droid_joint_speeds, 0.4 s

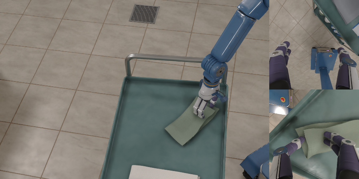R joints 143 9 104 -10 -33 -10, 556 -263 830, 11 2 -99, 97 21 11, 52, tips 0 -35 145, 12 34 146, -12 34 147. L joints 124 0 66 0 -57 90, 658 225 826, 0 0 -100, 0 -100 0, 126, tips 0 75 145, 12 -74 147, -12 -74 147. Torso joints 599. Camera 1274 558 2261, -29 -57 -77, -85 52 -7

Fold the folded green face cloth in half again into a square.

[0.05, 0.04, 0.09, -0.07, 0.08, 0.05, 0.92, 0.000, 0.043, -0.007, 0.000, -0.039, -0.005, 0.000, -0.040, -0.007, 0.01, 0.00, 0.01, 0.00, 0.01, 0.00, 0.00, 0.000, 0.000, 0.000, 0.000, 0.000, 0.000, 0.000, 0.000, 0.000, 0.000]
